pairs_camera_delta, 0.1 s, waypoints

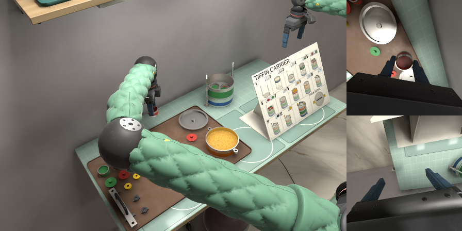R 580 -365 1392, 8 74 67, -78 46 -42, 110. L -90 -28 1226, 7 74 67, 9 -67 73, 46. Base. Camera 946, -8 -74 -67

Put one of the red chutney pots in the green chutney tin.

R: position x=+0 y=+0 z=+0 rotation rx=+0.1 ry=-0.4 rz=-0.2 | L: position x=+57 y=-50 z=+11 rotation rx=-0.6 ry=-5.8 rz=-5.4 grip=-10 | base forward=+0 left=+0 turn_left=+0.0
